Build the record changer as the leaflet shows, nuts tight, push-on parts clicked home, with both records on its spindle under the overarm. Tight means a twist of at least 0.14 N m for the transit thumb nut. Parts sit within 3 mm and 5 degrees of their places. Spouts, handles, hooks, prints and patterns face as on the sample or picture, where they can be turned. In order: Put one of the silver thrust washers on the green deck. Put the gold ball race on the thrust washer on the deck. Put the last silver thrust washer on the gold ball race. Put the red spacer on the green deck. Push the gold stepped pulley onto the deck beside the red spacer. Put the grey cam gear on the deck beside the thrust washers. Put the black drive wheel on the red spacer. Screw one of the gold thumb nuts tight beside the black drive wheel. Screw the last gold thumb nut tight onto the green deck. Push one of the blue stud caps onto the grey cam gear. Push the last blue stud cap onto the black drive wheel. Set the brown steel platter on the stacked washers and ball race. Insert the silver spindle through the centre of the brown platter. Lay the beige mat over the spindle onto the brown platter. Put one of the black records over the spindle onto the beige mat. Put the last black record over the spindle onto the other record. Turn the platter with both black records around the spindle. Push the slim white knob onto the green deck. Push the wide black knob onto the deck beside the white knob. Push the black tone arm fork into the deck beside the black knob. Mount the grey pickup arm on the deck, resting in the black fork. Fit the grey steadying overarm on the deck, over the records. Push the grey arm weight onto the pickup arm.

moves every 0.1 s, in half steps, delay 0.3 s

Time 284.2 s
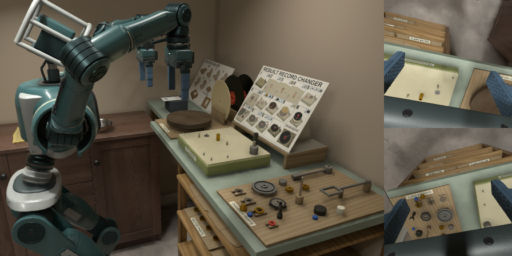C520 R491555479501600500463500593110e443524426 L456564553499600500463500593110e406523607

hold
R500496500 L500496500
R500484500e500484500 L500484500e500484500
R500466500e500466500 L500466500e500466500
R500452500e500454500 L500452500e500454500
R500444500e500452504 L500444500e499452498
R500448500e500452504 L500448500e499454498
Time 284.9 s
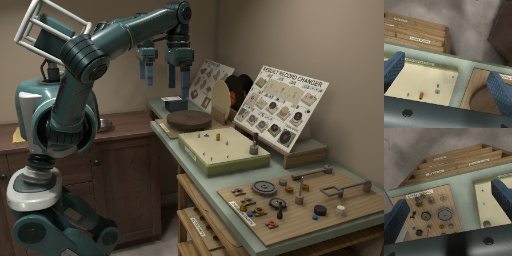C520 R491554479501600500463500593110e443523426 L456563553499600500463500593110e406522607

R500456500e500456500 L500456500e500456500
R500458500e499456498 L500460500e500456500
R500456500e500456500 L500456500e500456500
R500458500e500456500 L500456500e500456500
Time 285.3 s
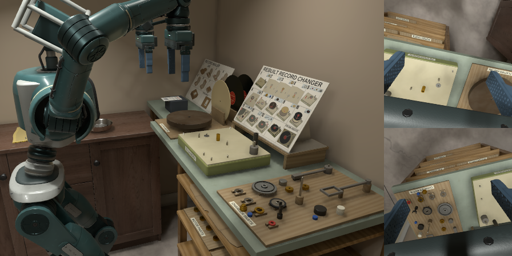C520 R491542479501600500463500593110e443513426 L456551553499600500463500593110e406512606

R500462500e499458498 L500460500e501458502
R500470500e500460496 L500470500e502460504
R500482500e500476496 L500484500e502474504
R500496500
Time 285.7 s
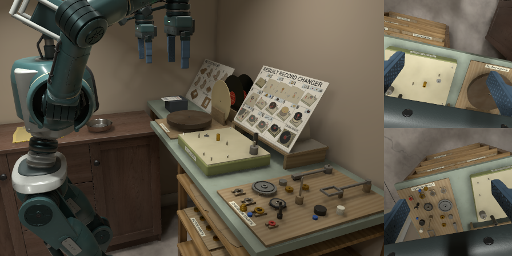C520 R491533479501600500463500593110e443504426 L456542553499600500463500593110e406503606

hold
hold
hold
L514504492502502490500
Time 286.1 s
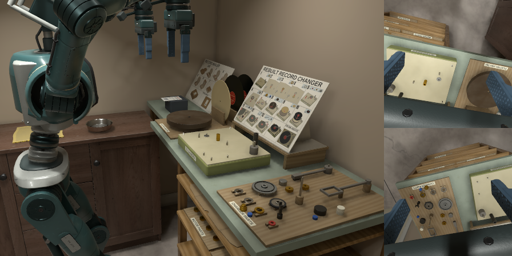C520 R491530479501600500463500593110e443499426 L456539553499600500463500593110e406498607

L534510483507504480500
L563520469511508465500
L586526457515510453500
L598530450518512445500e515486448
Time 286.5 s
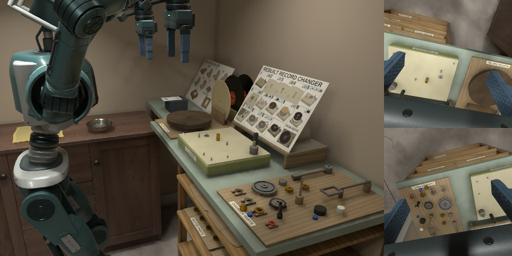C520 R491530479501600500463500593110e443499426 L457539553502600501463500593110e406498607

L596528450520512444500e513484443
L575520462514510455500e511490454
L550512474509506470500
L526506489504502483500
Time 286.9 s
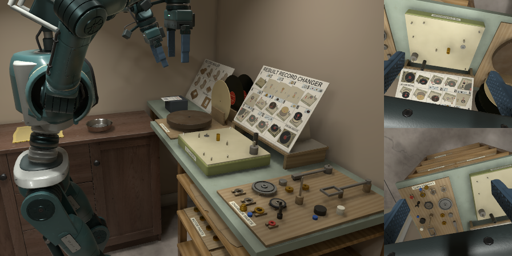C520 R491530479501600500463500593110e443499426 L473545545532594510469501595110e409496598

hold
hold
hold
hold
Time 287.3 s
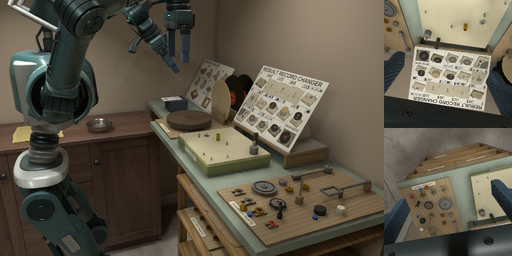C520 R491530479501600500463500593110e443499426 L484548539554583515474500596110e411495591

R500498496500502500500
R500498489502504499500
R500496480502506499500
R500496474501508497500e485504485
R499496468501510497500e479502481
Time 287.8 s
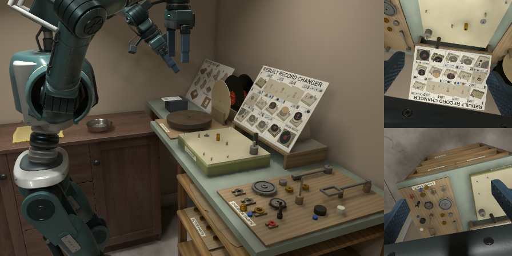C520 R491530479501600500464500593110e443499426 L484548539554583514474500597110e411494591

R496496460503512497500e476506475
R496496454506514498500e474512470
R495498448506516498500e473516466
R494500444506518498500e472518464
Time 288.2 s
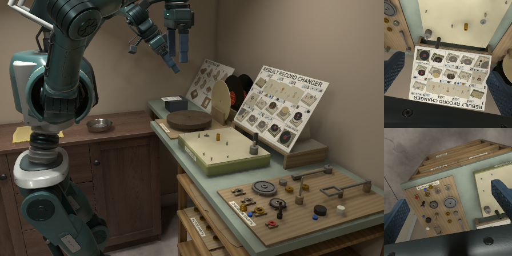C520 R491529475502600501468499595110e440500422 L484548539554583514474500597110e411495591

R492504440508520499500e468522461
R491508439508520499500e468528459
R489514437509518501500e469534457
R488518440512518502500e471538458
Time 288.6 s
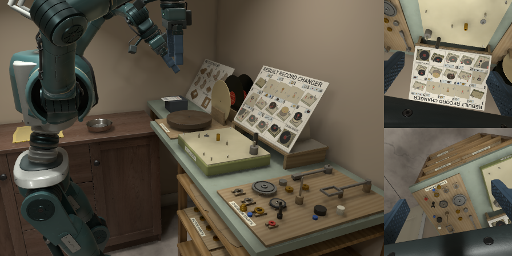C520 R490529465504600505478496597110e434503415 L484548539554583514474500597110e411495591

R487524443513518501500e471544458
R486530447514518503500e474550459
R487534453513516505500e479554461
R489540459513514505500e485558465
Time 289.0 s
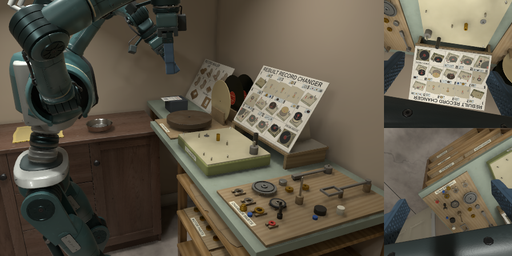C520 R488531452506599511492489599110e428510406 L484548539554583514474500597110e411495591

R491544469516510506500e490564467
R491548480516506506500
R494548492514504507500
R496548502512502508500e514564483
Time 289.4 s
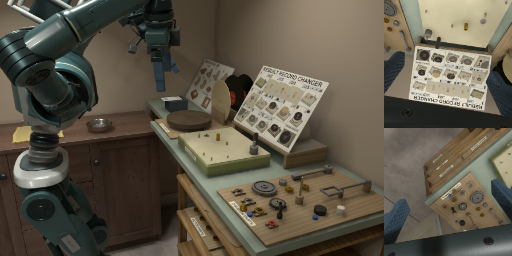C520 R485537441506598521505479598110e423522398 L484548539554583514474500597110e411495591

R499546513512498508500e525568487
R503544523511494506500e529566492
R504540531509492505500e534556499
R507534536506490504500e538550503
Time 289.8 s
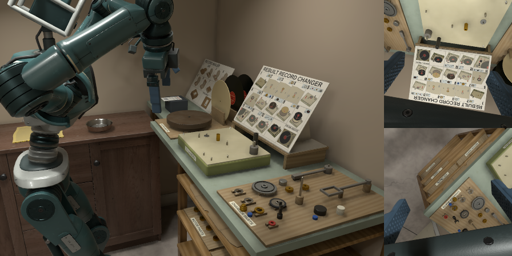C520 R483547438503595532510468594110e424535393 L484548539554583514474500597110e411495591

R508528540503486501500e543538508
R511522541501484497500e543530510
R514514542498484494500e543522514
R515510539497484493500
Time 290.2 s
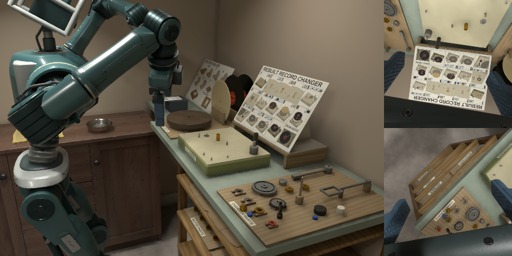C520 R484557444497592539507461592110e431547392 L484548539554583514474500597110e411494591

R516506537494484492500
R516502537493484490500e538502518 Le500500500
R515496535493484488500e535494520
R517492534490482487500e531484522
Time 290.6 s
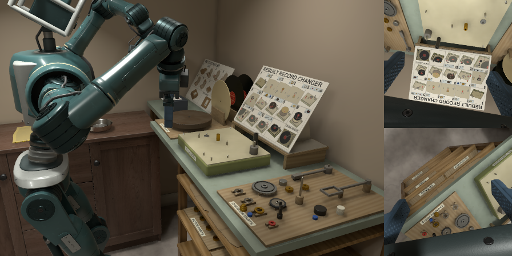C520 R487561452495592538495462592110e440552395 L484548539554583514474500597110e411495591

R516490532489484485500e531480522
R514490527489486485500e522480517
R512488523487488486500e522480517
R509486520488490488500e518472516
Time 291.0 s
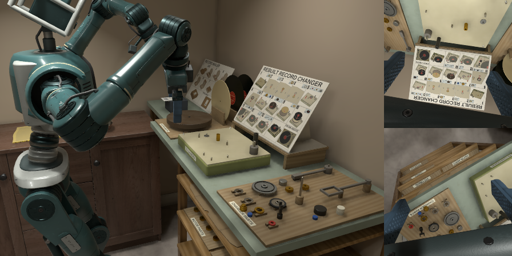C520 R490560459498595532481468593110e448551399 L484548539554583514474500597110e411494591

R510486518488490488500e514474513
R509484516488492488500e512474512
R507484512488492488500e509474511
R508484509489494489500e507474510 L500500500
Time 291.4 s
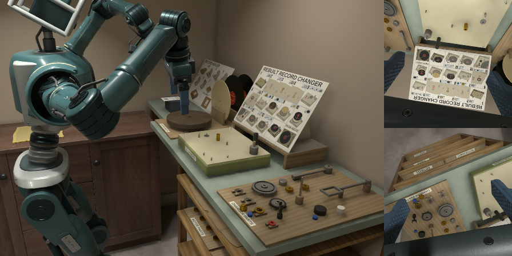C520 R493558465505597524470479593110e452547403 L484548539554583514474500597110e411495591

R507486506489496489500e507478510
R506488504490496491500e503480507
R503490503492498492500
R503490503495498493500
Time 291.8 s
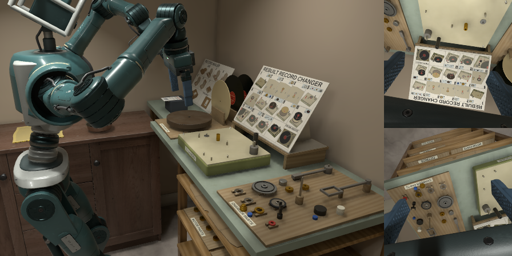C520 R495555467512598516464490593110e454541405 L484548539554583514474500597110e411494591

R503492503496498495500
R503494501496498495500e499488503
hold
hold
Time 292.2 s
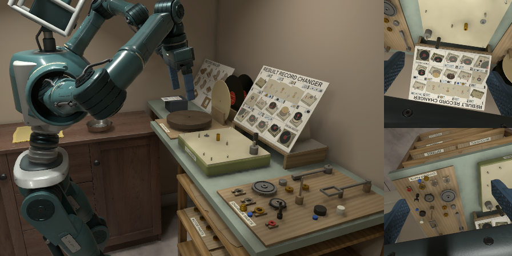C520 R495552468517598510462497592110e455538407 L484548539554583514474500597110e411495591

hold
hold
L487506516496492502470
L472514536494480501500
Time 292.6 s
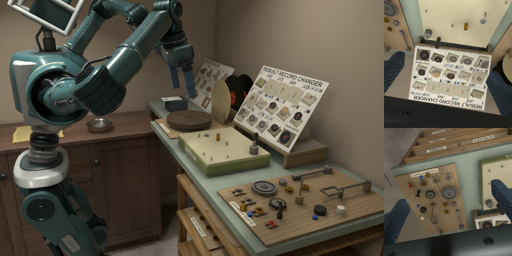C520 R496551468519598508461500592110e455536407 L484548539554583514474500597110e411494591

L453524563487466501500
L439532580483456501500
L430536591481450502500e444492557
L427540594481446502500e439496556
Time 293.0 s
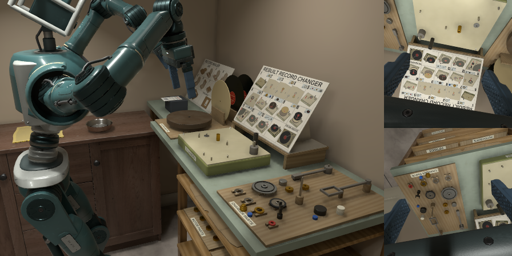C520 R496552468519598508461500592110e455536407 L481550543553583517465503594092e409494594

L428538591481446502500e440502558
L428538591481446502500e439510561
L428538591480448504500
L425540590481450506500e447540579
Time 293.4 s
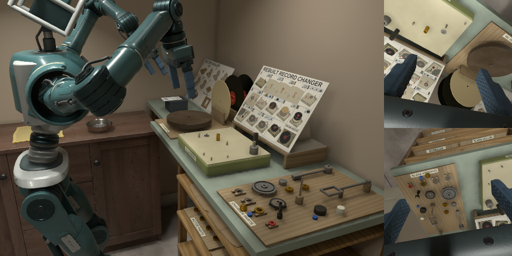C520 R496552468519598509461500592110e455537407 L466557562545586523434515574080e398493606

L425538590480450509500e446552582
L426540588479450511500e444566583
L426538588478450514500e437578581
L426538588477452516500e433592578
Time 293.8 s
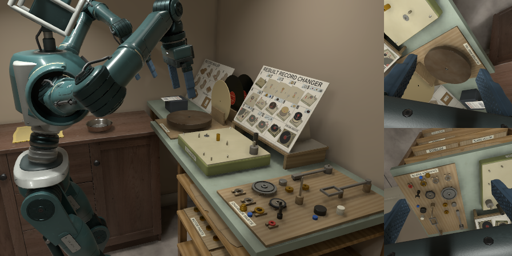C520 R496551468519598509461500592110e455537407 L451566581534591525412521542080e386497621

L426538588477452516500e425602569
L426540586477452516500
L427538583477452516500
L430536582478454516500
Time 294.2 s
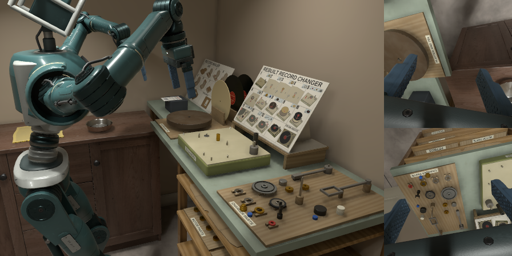C520 R496551468519598509461500592110e455537407 L435574599517597517401516505080e372513638

L446528567483464512500
L463520546489476509500
L482508523495488504500
L493502509499496503500
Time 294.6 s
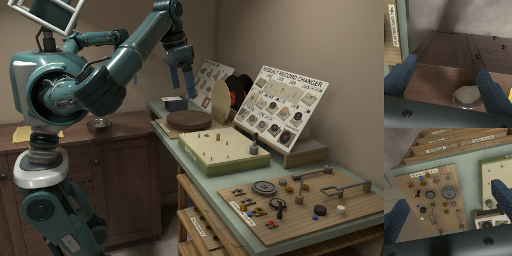C520 R496551468519598509461500592110e455537407 L420582616502600504404503471080e355536647

R500500500
hold
hold
hold
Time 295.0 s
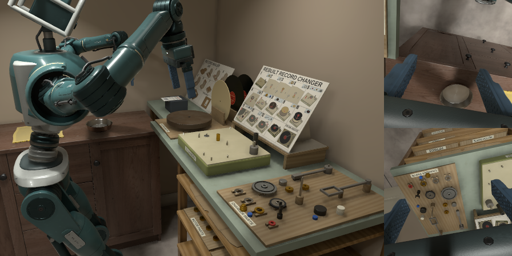C520 R496552468519598508461500592110e455537407 L417583620499600500407499463080e349544647

B504499504
B514497515
B530494531
B544491546
B554489556
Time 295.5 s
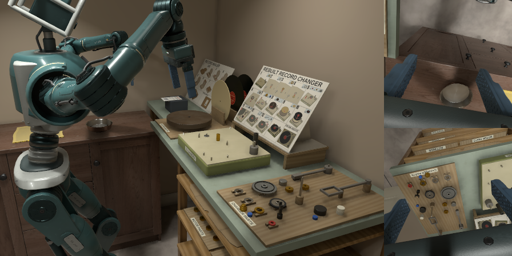C520 R496551469519598509461500592110e456537407 L416583620499600500407499463080e349544647

B557489560
B556490558
B549491551
B536493538
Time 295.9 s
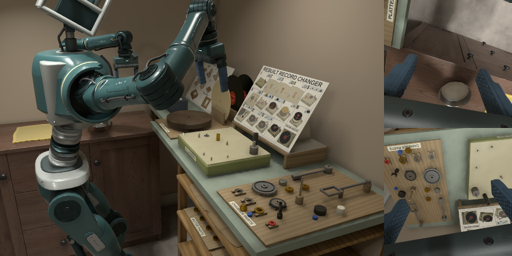C520 R521552490518598511448500585110e484537421 L421583629499600500413499450080e350544647

B521495523
hold
hold
hold
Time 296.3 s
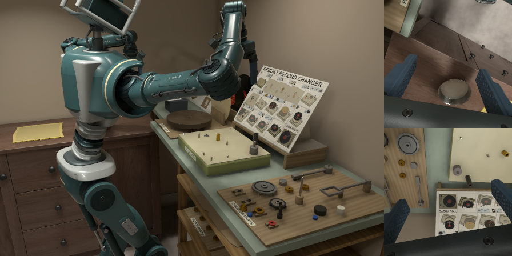C520 R542552514516598513437500578110e517537442 L424584638499600499421499439080e351544646

hold
hold
hold
hold
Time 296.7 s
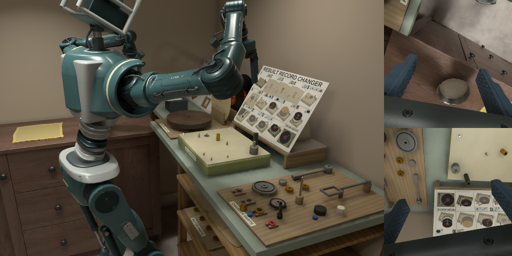C520 R542551514516598514437500577110e520537444 L423583638499600500421499439080e351544645

R499514494501510502460
R501532487501522502460
R502562473503540503460
R501586462504556505460
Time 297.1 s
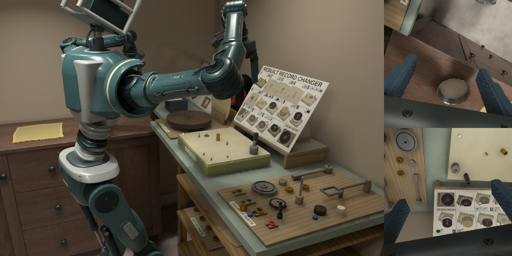C520 R542551515516598514437500577110e520537444 L423583638499600500421499439080e351544645

R501602456505566507460
R500606454505570507460
R500608454505572507500
R499608452505572507500
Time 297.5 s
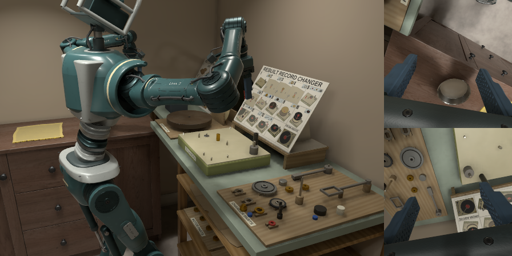C520 R542563510517598511460497591081e517544439 L423583638499600500421499439080e351544646

R499606452506572508500
R499608452504574509500
R499606452503574512500e461532475
R497608451504576514500
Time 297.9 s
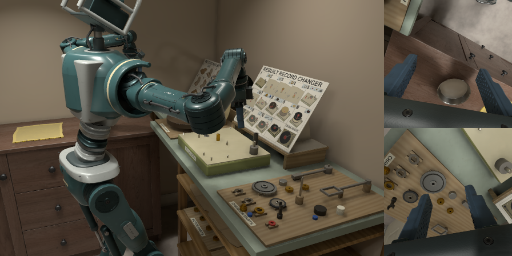C520 R542589499516599505517492598042e510554429 L424583638499600500421499439080e351544645

R498606453504576514500
R495606452502574514500
R498590460503562512500
R497570468501548508500
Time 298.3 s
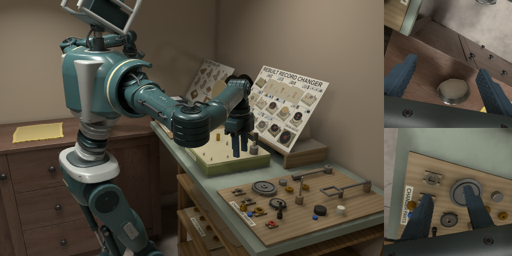C520 R542612489508600501566494575041e501561423 L424583638499600500421499439080e351544645

R498550481500530504500
R499534492501514502500
R502518499
R500506500
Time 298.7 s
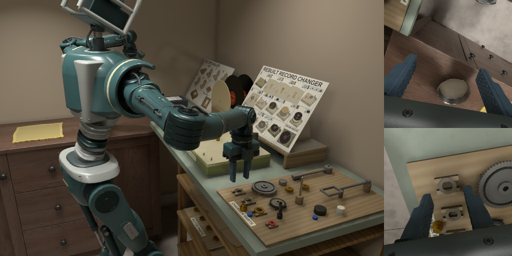C520 R541628481501600500589499545041e497562421 L424583638499600500421499439080e351544645

R500500500500500500500
hold
R500502500500500500494
R501512502
R501524502
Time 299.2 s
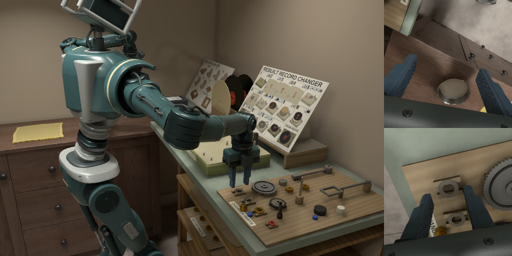C520 R541633480500600501592499539041e498561421 L424583638499600500421499439080e351544646

R501526502
R501524502
R500518500
R500510500
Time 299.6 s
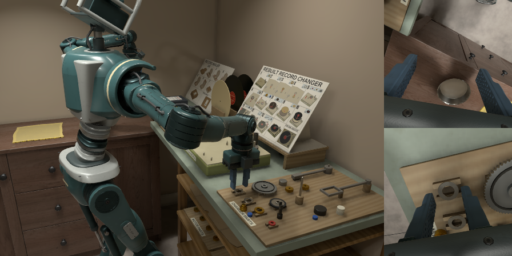C520 R542635480500600501592500539035e498561422 L423583638499600500421499439080e351544646

R500506500
hold
hold
R500504500
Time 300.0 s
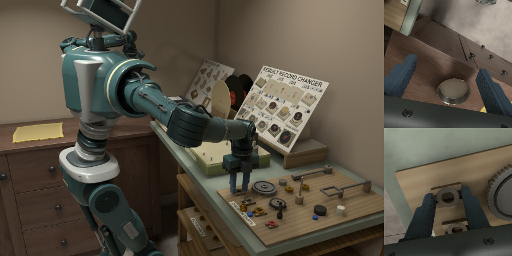C520 R542638481501600500592499539035e500560422 L423583638499600500421499439080e351544646

R500502500500502500465
hold
hold
hold
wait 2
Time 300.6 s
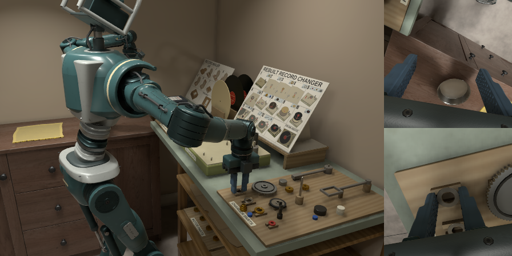C520 R542638481501600500592499538029e500560423 L423583638499600500421499439080e351544646

R499478509
R496454521
R493428544
R490418567
R487434592
R483460609
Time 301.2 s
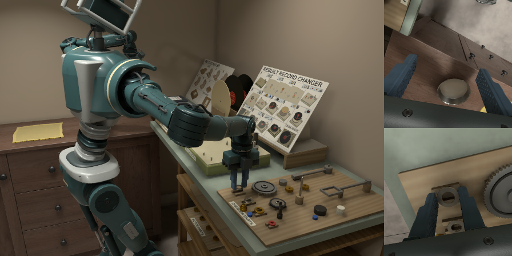C520 R541634483501600500592499538029e500560423 L424583638499600500421499439080e351544646

R483482618
R482494621e583462597
R483498623
R482496621
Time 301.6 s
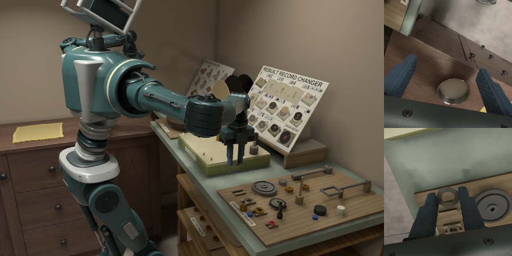C520 R539621497501600500592499538028e512556431 L423583638499600500421499439080e351544646

R482496621
R483496623e544478623
R483494623e533482623
R482492621e521486621
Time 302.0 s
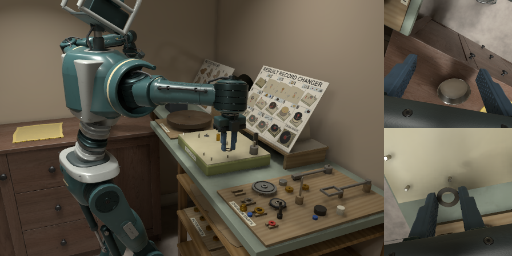C520 R535620526500600500592500538028e528549453 L424583638499600500421499439080e351544646

R481494619e511492619
R483494609
R488496575
R495496535
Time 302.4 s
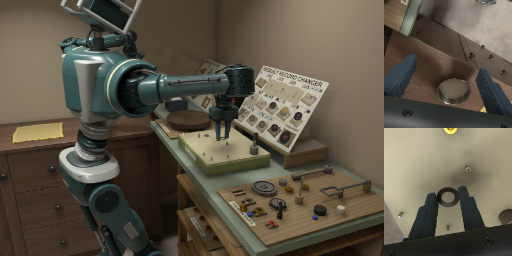C520 R532618552500600500592500538028e535545479 L424583638499600500421499439080e351544646

R499500509
hold
hold
hold
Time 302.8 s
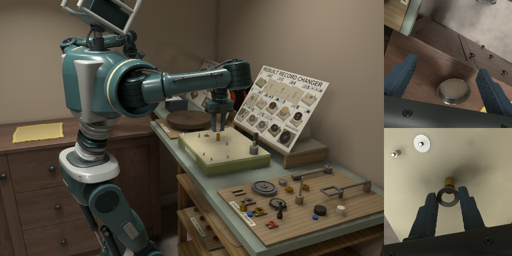C520 R529618568500600500592500538028e535545495 L423584638499600500421499439080e351544646

R500510500500498500500
R501522502
R502524504
R503518501
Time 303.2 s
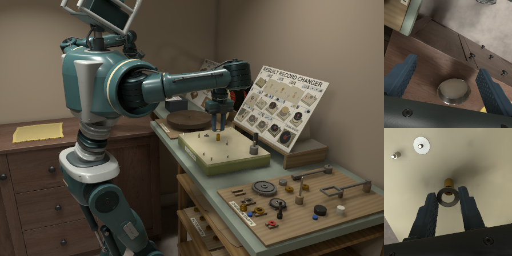C520 R529617568500600501592500538028e535545495 L423583638499600500421499439080e351544646

R502510499
hold
R500502500
hold
